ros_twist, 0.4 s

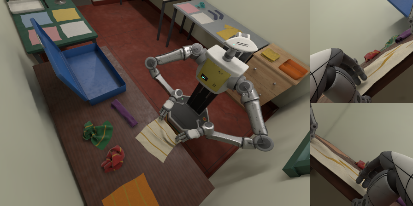R 594 -37 786, 63 13 -77, 75 15 64, 31, tips 15 27 134, 25 74 135, 7 74 135, -11 43 71. L 616 171 785, 61 -23 -76, -71 26 -65, 31, tips 15 -27 134, 26 -75 135, 7 -74 136, -11 -43 71. Base. Camera 1072 199 1776, -44 -32 -84, -74 66 14

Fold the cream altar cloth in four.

right_twist: {linear: {x: 0.023, y: -0.003, z: -0.001}, angular: {x: -0.03, y: 0.14, z: 0.00}}
right_gripper: {position: 0.031}
right_thumb: {thumb_x: 0.000, thumb_y: 0.000, thumb_z: 0.000}
right_index: {index_x: 0.000, index_y: 0.000, index_z: 0.000}
right_middle: {middle_x: 0.000, middle_y: 0.000, middle_z: 0.000}
right_ring: {ring_x: 0.000, ring_y: 0.000, ring_z: 0.000}
left_twist: {linear: {x: 0.015, y: -0.001, z: -0.002}, angular: {x: 0.03, y: 0.10, z: 0.00}}
left_gripper: {position: 0.031}
left_thumb: {thumb_x: 0.000, thumb_y: 0.000, thumb_z: 0.000}
left_index: {index_x: 0.000, index_y: 0.000, index_z: 0.000}
left_middle: {middle_x: 0.000, middle_y: 0.000, middle_z: 0.000}
left_ring: {ring_x: 0.000, ring_y: 0.000, ring_z: 0.000}
cmd_vel: {linear: {x: 0.000, y: 0.000}, angular: {z: 0.000}}
